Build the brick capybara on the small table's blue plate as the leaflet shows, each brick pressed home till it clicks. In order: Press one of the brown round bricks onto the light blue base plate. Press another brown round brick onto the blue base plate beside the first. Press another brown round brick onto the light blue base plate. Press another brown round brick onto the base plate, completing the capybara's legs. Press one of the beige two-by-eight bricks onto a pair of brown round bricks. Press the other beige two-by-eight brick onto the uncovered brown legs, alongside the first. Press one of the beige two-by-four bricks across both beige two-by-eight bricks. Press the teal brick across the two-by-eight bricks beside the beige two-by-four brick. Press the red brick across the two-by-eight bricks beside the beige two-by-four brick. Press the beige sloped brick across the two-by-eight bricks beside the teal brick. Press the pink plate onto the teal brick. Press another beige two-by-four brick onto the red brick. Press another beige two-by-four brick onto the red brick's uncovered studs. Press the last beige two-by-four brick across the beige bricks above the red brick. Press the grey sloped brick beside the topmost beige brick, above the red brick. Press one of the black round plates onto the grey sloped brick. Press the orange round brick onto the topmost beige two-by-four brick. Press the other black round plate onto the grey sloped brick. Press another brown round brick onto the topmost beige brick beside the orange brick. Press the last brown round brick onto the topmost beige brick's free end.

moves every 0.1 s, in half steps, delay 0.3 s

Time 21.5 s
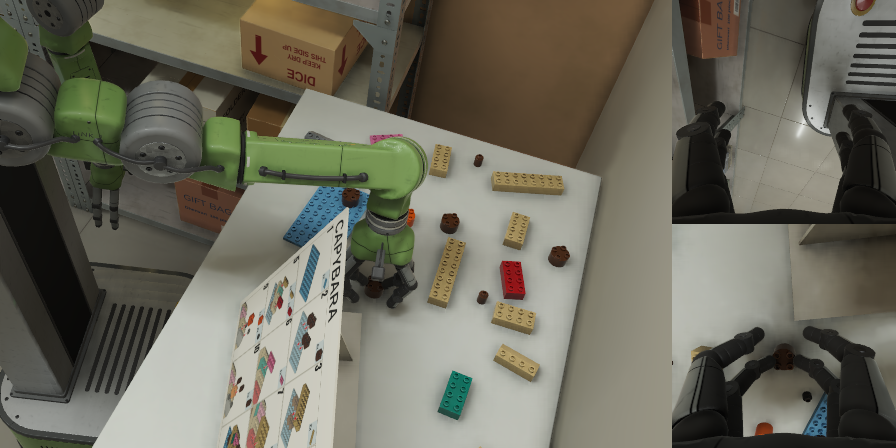C552 R533746410499599486401500513042t518471647i518529646m482519645r482482645e460664412 L397832524494599513490513401126t518574647i518426647m482426647r482574647e402694516

R498502500
hold
R498498500
R498484500
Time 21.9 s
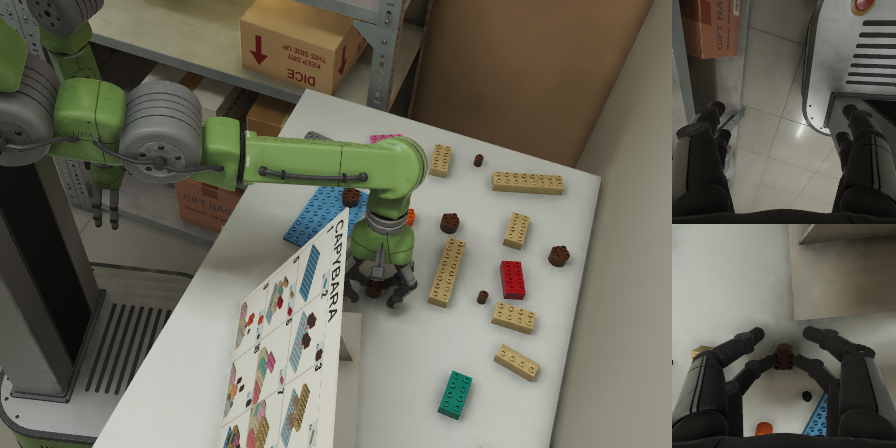C552 R533746410499599486401501513042t518471647i518529646m482518645r482482645e460664412 L397833524494599513490513401126t518574647i518426647m482426647r482574647e402694516

R498464500
R500436500
R498414498
R498406498
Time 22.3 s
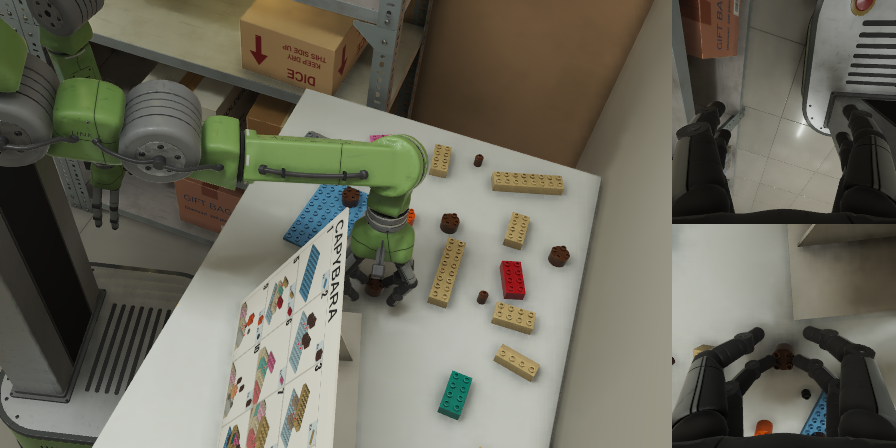C552 R533743410498599486401500513042t518471647i518529646m482518645r482481645e459664412 L397833524493599513490513401126t518574647i518426647m482426647r482574647e402694516

R498412500
R498430500e500464500
R498454498e500472500
R498478498
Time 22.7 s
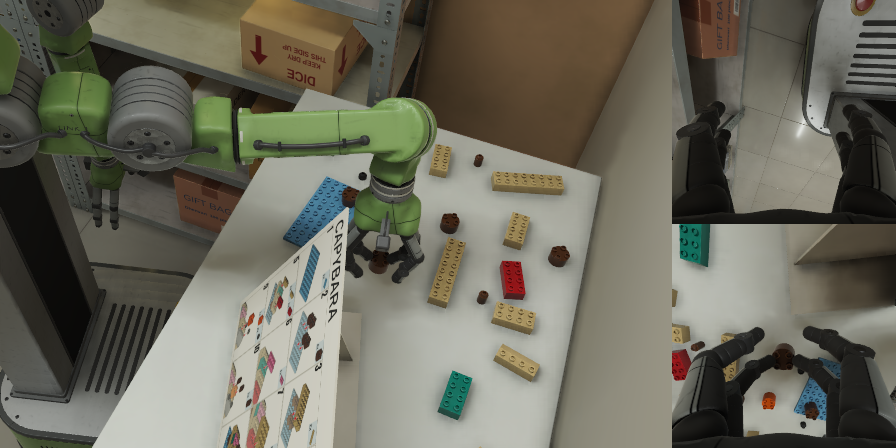C552 R533725410499599486401501513042t518471647i518529646m482518645r482481645e457659412 L397833524494599513490513401126t518574647i518426647m482426647r482574647e402694516

hold
hold
R494496515500494500500
R492496534500486500500
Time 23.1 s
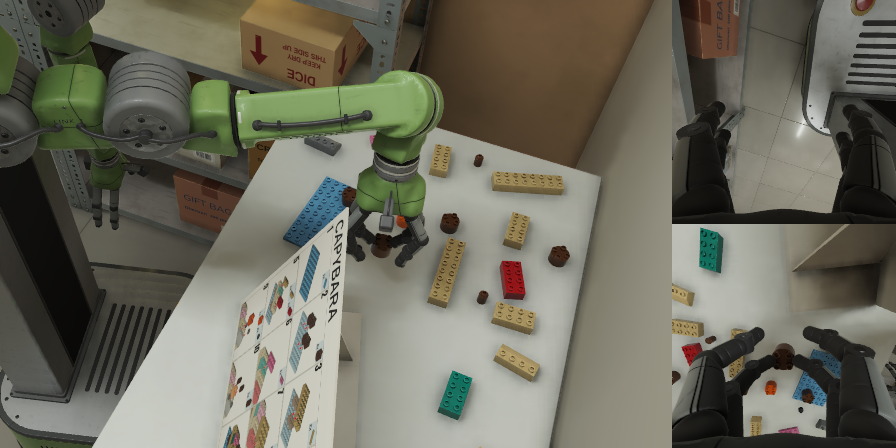C552 R533717410499599486401500513042t518471647i518529646m482518645r482481645e457653412 L397833524493599513490513401126t518574647i518426647m482426647r482574647e402694515

R485504555500470500500
R480514574500454500500
R478522585500446500500
R476526589500442500500
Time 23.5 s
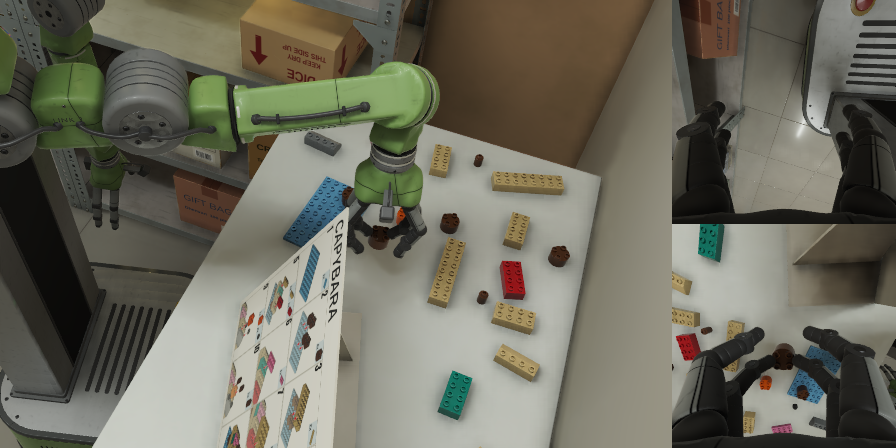C552 R532717414499599486400500508042t518471647i518529646m482518645r482481645e456653413 L397832524493599513490513401126t518574647i518426647m482426647r482574647e402694515

R476526589502440500500
R478528589502440500500
R480530587502442500500
R478532585502442500500
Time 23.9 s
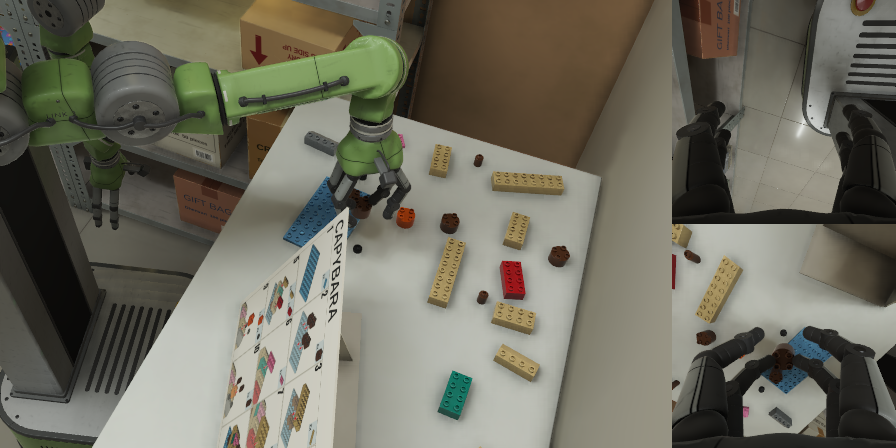C552 R528721432504599486405500470042t518471647i518529646m482518645r482481645e452656419 L397833524494599513490512401126t518574647i518426647m482426647r482574647e402694515

R479536579502444498500e490506524
R483540568502448498500 Le494500503
R489536542502462500500
R493530519502474500500
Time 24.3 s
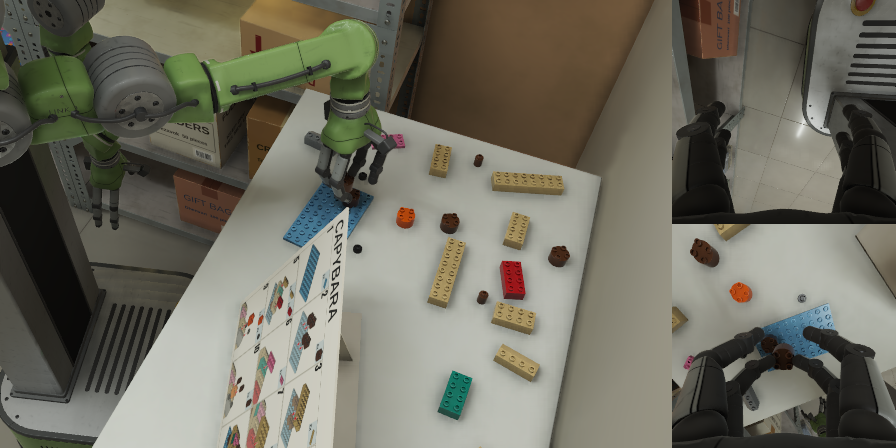C552 R523729454510599490432500427042t518471647i518529646m482518645r482481645e448659425 L397833524494599513490512401126t518574647i518426647m482426647r482574647e402694515

R497518505
hold
hold
R500498498500500500500
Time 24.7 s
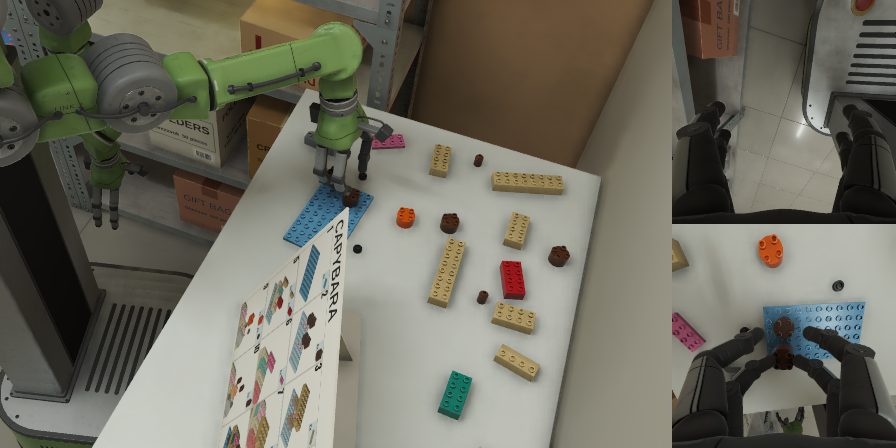C552 R521737462513599493453500412042t518471647i518529646m482518645r482481645e448660428 L397833524494599513490512401126t518574647i518426647m482426647r482574647e401694516

R500498498
R500500498
R499506496502496500500
R499510494502494500500
R499514494
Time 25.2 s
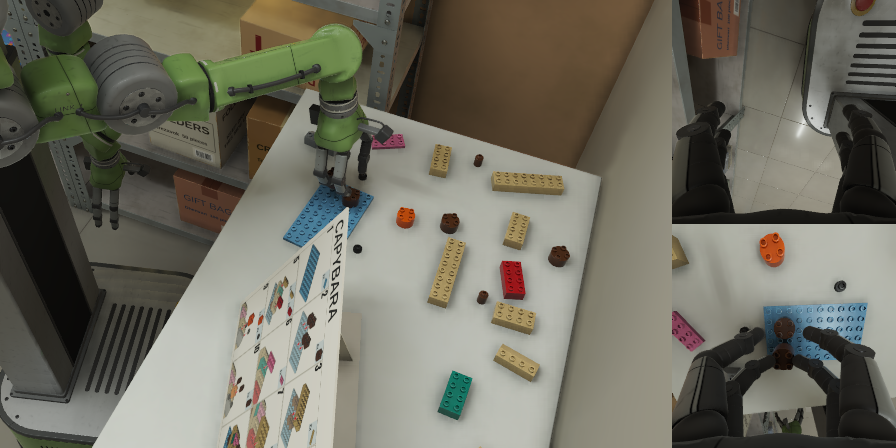C552 R522737462513599494453500412042t518471647i518529646m482518645r482481645e448661428 L397833524494599513490512401126t518574647i518426647m482426647r482574647e402694516

R499516496
R501514496
R502512498
R500508498
